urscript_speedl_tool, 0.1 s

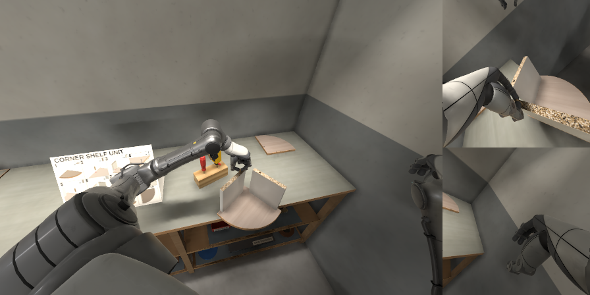R 575 356 284, 35 90 27, 46 -41 79, 48, tips 13 19 134, 25 83 135, 7 83 136, -11 84 131. L 84 509 469, 6 100 1, -100 6 -5, 0, tips 18 -41 122, 19 -60 124, 7 -49 68, -11 -46 60. Base. Head 36 39. Camera 716, 0 63 78, 100 0 0

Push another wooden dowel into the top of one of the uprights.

speedl(in_tool([0.000, 0.000, 0.000, 0.00, 0.00, 0.00]), a=5) # right
rq_move(136) # right
set_thumb([0.000, 0.000, 0.000]) # right
set_index([0.000, 0.000, 0.000]) # right
set_middle([0.000, 0.000, 0.000]) # right
set_ring([0.000, 0.000, 0.000]) # right
speedl(in_tool([-0.009, 0.000, 0.009, 0.00, 0.00, 0.00]), a=5) # left
rq_move(255) # left
set_thumb([0.000, 0.000, 0.000]) # left
set_index([0.000, 0.000, 0.000]) # left
set_middle([0.000, 0.000, 0.000]) # left
set_ring([0.000, 0.000, 0.000]) # left
set_base([0.000, 0.000, 0.00])
set_head([0.00, 0.00])
